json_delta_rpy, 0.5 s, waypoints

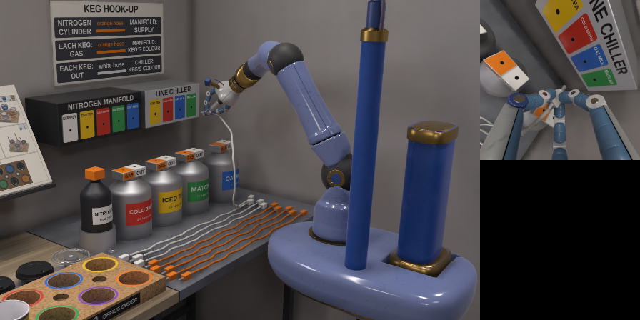R 685 -218 345, 77 -1 -64, 27 -90 35, 9, tips 0 -15 145, 6 3 142, -13 7 145. Base. Camera -568 1346 702, 56 -79 -26, -81 -58 2

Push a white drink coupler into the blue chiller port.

{"arm": {"position": {"x": 82.4, "y": -7.5, "z": -10.4}, "rotation": {"roll": 0.0, "pitch": -1.4, "yaw": 0.0}, "grip": 0.00, "thumb": {"thumb_x": -1.0, "thumb_y": 15.5, "thumb_z": -9.0}, "index": {"index_x": -2.0, "index_y": -2.1, "index_z": -2.0}, "middle": {"middle_x": 17.0, "middle_y": -17.9, "middle_z": -14.0}}}
